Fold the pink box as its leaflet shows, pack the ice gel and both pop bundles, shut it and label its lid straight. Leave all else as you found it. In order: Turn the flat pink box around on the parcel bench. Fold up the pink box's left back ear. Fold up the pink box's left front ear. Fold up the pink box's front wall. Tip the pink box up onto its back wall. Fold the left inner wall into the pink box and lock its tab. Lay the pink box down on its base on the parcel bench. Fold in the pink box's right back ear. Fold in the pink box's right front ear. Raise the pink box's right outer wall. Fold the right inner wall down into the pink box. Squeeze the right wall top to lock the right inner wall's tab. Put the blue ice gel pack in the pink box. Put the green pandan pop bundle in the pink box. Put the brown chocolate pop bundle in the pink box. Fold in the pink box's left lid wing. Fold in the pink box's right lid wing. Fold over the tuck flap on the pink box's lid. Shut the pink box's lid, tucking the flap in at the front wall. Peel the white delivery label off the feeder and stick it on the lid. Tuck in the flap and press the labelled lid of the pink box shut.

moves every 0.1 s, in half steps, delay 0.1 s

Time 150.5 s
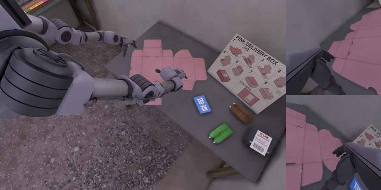C562 R539729396500600500568500573096t515488623i526605624m505606625r484606622l460602603e490630324 L463729464500600500432500427096t515512623i526395624m505394625r484394622l460398603e396631408

hold
Lt507496501i500497499m500499500
Lt537474501i501491496m500491499r500496499
Lt558443487i503475486m500478495r499486495l499495497
Lt552417467i504468477m500461482r497472485l498490493
Lt513410453i503471477m500464479r497469480l496483486
Lt487436462i502482482m500480487l496483484
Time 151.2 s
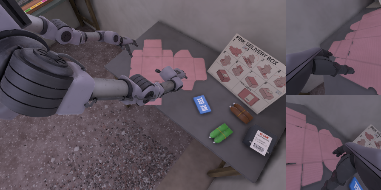C562 R539729396500600500568500573096t515488623i526605624m505606625r484606622l460602603e490630324 L464729464500600500432500427056t581432595i529365606m505357611r481368609l458389597e396631408

Lt479466480i501495495m500492493r499491492l498492492
Lt486489495i500498497m500501501l499498497
Lt494503507i499508507m500524515r501513510l501502502
Lt490511514i498518514m500581514r506560519l506526516
Lt483518516i498518514m500605474r509598490l514568509
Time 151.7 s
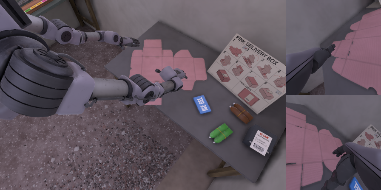C562 R539729396500600500568500573096t515488623i526605624m505606625r484606622l460602603e490630324 L464729464500600500432500427022t558401580i529365607m505363615r481366607l456381589e396631408

Lt476518512i498520511m500582446r507588450l517581474
Lt484512507i499512505r503547442l511557451
Lt491505501i499506502r500509465
Lt497503502i500504501m500500493
Lt498502501i500497498m500499495r500499495l500499495
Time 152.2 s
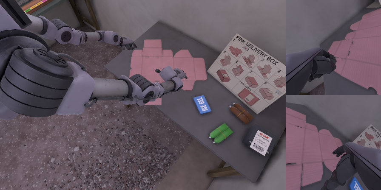C562 R539729396500600500568500573096t515488623i526605624m505606625r484606622l460602603e490630324 L464729464500600500432500427000t535420594i526393624m505461569r489463563l473464557e396631408

L500498504i500496497
L498488517505506502500t499501499i501494497
L496470543513516507500i501495497m500500499
L493450567520524512500
L491426593529532516500
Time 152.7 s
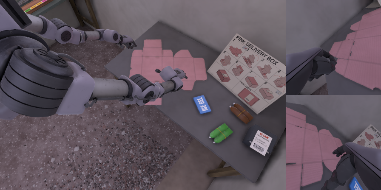C562 R538729396500600500568500573096t515488623i526605624m505606625r484606622l460602603e490630324 L463725470497600506427502432000t533422594i526394624m505460564r489463559l473464554e395630411

L485408608534538521500
L482392616540544524500
L482378620544546527500
L479376611543546529500i500496497
L480370603543544529500i500496497
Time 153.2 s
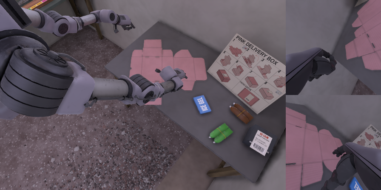C562 R539729396500600500568500573096t515488623i526605624m505606625r484606622l460602603e490630324 L459698500487590542407503464000t533422594i526394624m505460564r489463559l473464554e390625420

L482380589539540527500i500496497
L486402567534532521500i500496497
L487424548527524517500i500496497
L493450529517516511500i500496497
L498476513508508507500i500496497
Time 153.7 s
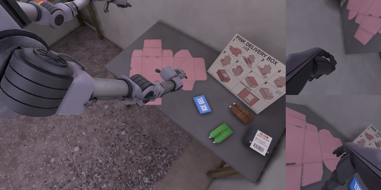C562 R538729396500600500568500573096t515488623i526605624m505606625r484606622l460602603e490630324 L456671520488570571401491492000t533422594i526394624m505460564r489463559l473464554e386620426

Li500496497
Li500496497
Li500496497
Li500496497
Rt509505502i500504498m500501500 Li500496497
Rt540530500i501512494m500511498r500505499l500501499 Li500496497
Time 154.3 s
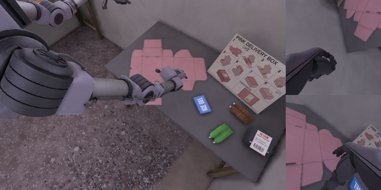C562 R539729396500600500568500573096t520490624i526606624m505607625r484606622l460602603e490630324 L456669521489568572401489494000t533422594i526394624m505460564r489463559l473464554e386620427

Rt559560485i503528483m500527493r499515494l499505497 Li500496497
Rt549585465i504536474m500535486r498524488l497513491 Li500496497
Rt508589452i504530476m500531483r497527484l496519484 Li500496497
Rt483563463i502514486m500517488r498518488l497514487 Li500496497
Rt483529482m500509492r498515487l498510490 Li500496497
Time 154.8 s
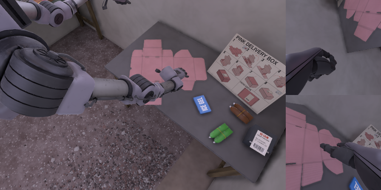C562 R539729396500600500568500573036t570593579i530642598m505647609r481636606l457617592e490630324 L456669521489568572401489494000t533422594i526394624m505460564r489463559l473464554e386620427

Rt488508497i500498502m500500499r499507493l499505494 Li500496497
Rt495496508i499490510m500465518r501490507l500499500 Li500496497
Rt489489514i498482515m500411509r506436520l507469517 Li500496497
Rt482482517i497472520m500396466r509399490l515429506 Li500496497
Rt477484512m500428440r507412449l516421469 Li500496497
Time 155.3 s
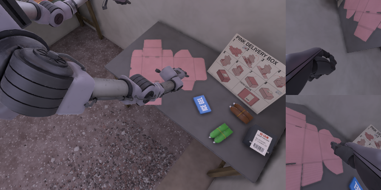C562 R539729396500600500568500573000t551591589i528625613m505565617r486582620l463588606e490630324 L456669521489568572401489494000t533422594i526394624m505460564r489463559l473464554e386620427

Rt483488506l510447452 Li500496497
Rt491495501i499494503 Li500496497
Rt497496502m500501494 Li500496497
Rt498497502m500500498r500501495l500500495 Li500496497
R498500501t498498501l500501496 Li500496497
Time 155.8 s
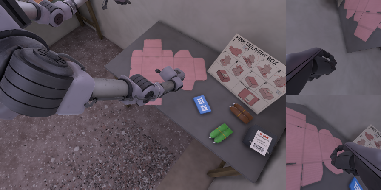C562 R539729396500600500568500573000t533578596i526610622m505540564r489537561l473535557e490630324 L456669521489568572401489494000t533422594i526394624m505460564r489463559l473464554e386620427

R493498504498496501500t499499499 Li500496497
R481494508497490504500 Li500496497
R470490511497482506500 Li500496497
R457484514497474506500 Li500496497
R446476517498466508500 Li500496497
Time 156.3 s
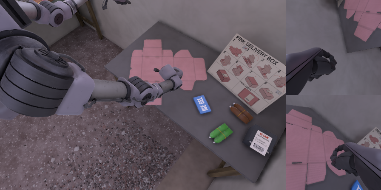C562 R533727398497600497559504581000t533578594i526610622m505540564r489537559l473536554e486633322 L456669521489568572401489494000t533422594i526394624m505460564r489463559l473464554e386620427

R429466520500458509500 Li500496497
R417454519505452509500 Li500496497
R408442515509444509500 L498500501i500496497
R402428511514438509500 Li500496497
R399418506519436506500 Li500496497
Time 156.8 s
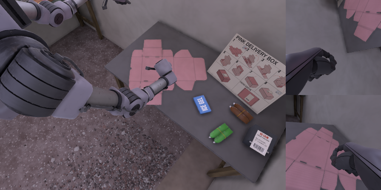C562 R508711404491600501511500599000t533578594i526610622m505540564r489537559l473536554e474640315 L456669521489568572401490494000t533422594i526394624m505460564r489463559l473464554e386620427

R395408499525432505500 Li500496497
R399406488528434501500 Li500496497
R405406483530436500500 Li500496497
R415414477529442498500 Li500496497
R428420475528450497500 Li500496497
